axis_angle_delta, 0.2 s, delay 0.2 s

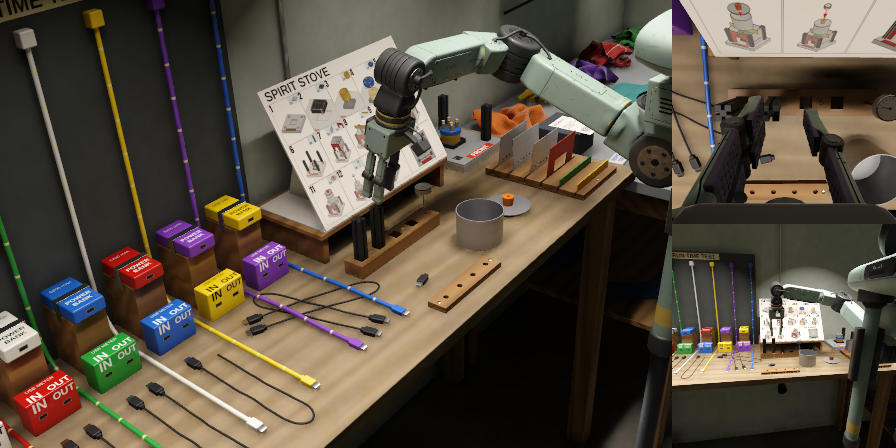R 552 446 1018, 23 3 -97, 17 -98 1, 38. Base. Camera -483 1326 1703, 70 -52 -49, -63 -78 -8

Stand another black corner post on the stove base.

position: -0.3 1.5 -0.6; rotation: 0.78 -0.49 0.39 1.3
base: 0.0 0.0 0.0
